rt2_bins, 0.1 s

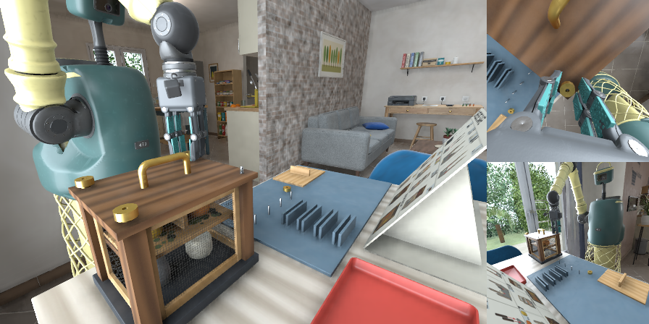R 618 -188 212, 0 -1 -100, -96 -27 0, 33. Base. Camera 970 -546 328, -49 82 -29, 86 50 -3

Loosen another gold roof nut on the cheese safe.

0 128 128 128 128 128 84 179 128 128 128
